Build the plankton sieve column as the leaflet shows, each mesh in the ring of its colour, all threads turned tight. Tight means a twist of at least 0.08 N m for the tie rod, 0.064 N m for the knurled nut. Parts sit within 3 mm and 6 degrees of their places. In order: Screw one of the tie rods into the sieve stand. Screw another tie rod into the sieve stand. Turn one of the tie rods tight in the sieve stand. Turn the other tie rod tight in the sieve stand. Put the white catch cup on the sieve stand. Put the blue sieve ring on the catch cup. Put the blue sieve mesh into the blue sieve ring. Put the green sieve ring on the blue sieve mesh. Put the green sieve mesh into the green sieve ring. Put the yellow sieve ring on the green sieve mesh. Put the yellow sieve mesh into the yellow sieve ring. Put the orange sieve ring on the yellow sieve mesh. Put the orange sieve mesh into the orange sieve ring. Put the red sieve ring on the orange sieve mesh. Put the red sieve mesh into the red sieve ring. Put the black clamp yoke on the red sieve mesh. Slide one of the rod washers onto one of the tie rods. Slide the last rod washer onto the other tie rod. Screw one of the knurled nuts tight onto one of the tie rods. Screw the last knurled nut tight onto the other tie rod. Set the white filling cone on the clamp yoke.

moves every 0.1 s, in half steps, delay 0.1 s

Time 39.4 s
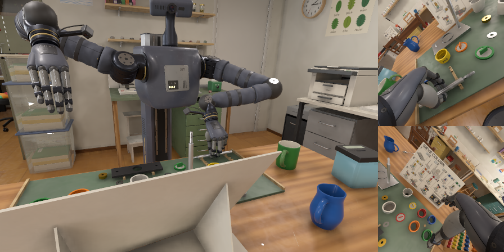C518 R428528379500600500555500417096t515488623i521606624m504606625r487607622l472604602e363480459 L530595455500600501463499593009t515466624i524442625m506441625r490460562l479461556e598532498

L503464496494494511500r500500497l500499498e515480515
L506462491492490523500r500500497l500500498
L509462483489488528500
L511466476486486530500t502486495r500499498l500499498
L512470470484484530500
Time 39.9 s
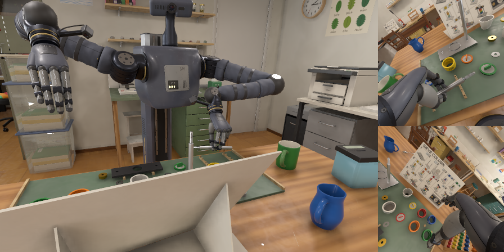C518 R428528379500600500555500417096t515488623i521606624m504606625r487607622l472604602e363480459 L531585452480598491454499589009t515466624i524442625m506441625r491460558l479460553e604529508

L511474463482484529500
L511478461482486529500r499499498l500499499e515508541
L513480462482486529500e511510539
L511484463480486529500e506516534
L511486461480484529500r500498499l500499499
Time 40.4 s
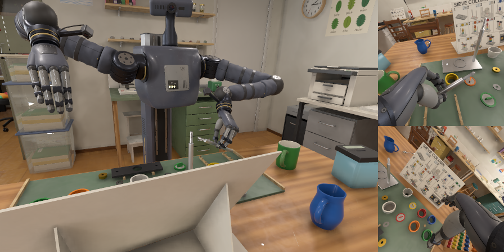C518 R428528379500600500555500417096t515488623i521606624m504606625r487607622l472604602e363480459 L533578440457585470442500582009t515466624i524442625m506441625r490458556l478459551e607532519

L511488461478484528500
L511488461479486527500
L510490459477486526500
L510490459477484526500
L509492461477484524500e486540510
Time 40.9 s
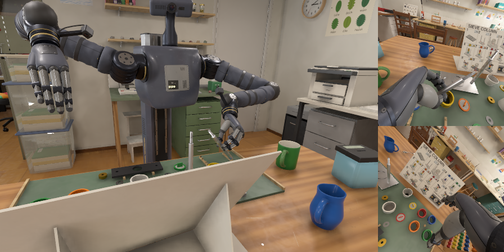C518 R428528379500600500555500417096t515488623i521606624m504606625r487607622l472604602e363480459 L535574428444564447431499573009t515466624i524442625m506441625r490457556l478458551e605542525

L508492459475486524500e485538505
L508492459475486524500
L508492459475484524500
L508492459474484521500
L506492458472486521500e449580511
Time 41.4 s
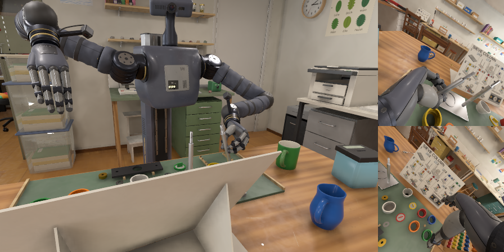C518 R428528379500600500555500417096t515488623i521606624m504606625r487607622l472604602e363480459 L538571415442536427422499562009t515466624i524442625m506441625r490457556l478458551e599555526

L506492458472486521500e430596515
L507496461474484519500e418596513
L507496463474486518500e415584508
L506498469477488514500e415570506
L502500478484490509500e430550503
